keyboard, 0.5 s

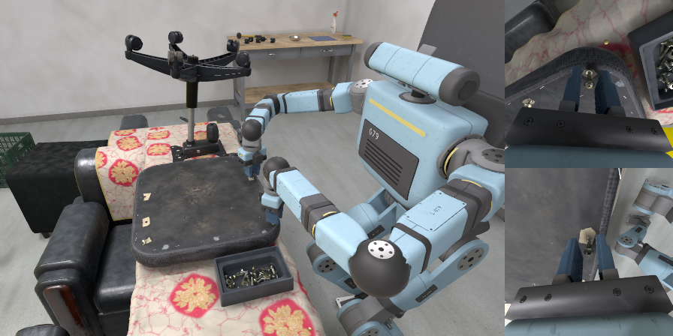R -4 651 1002, 0 100 0, 84 1 54, 22. L 67 657 754, 0 100 0, -42 0 -91, 22. Camera 753, 0 54 84, 100 0 0

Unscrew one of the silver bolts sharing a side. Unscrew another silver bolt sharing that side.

R> e26 x22 L> r1 e26 x22
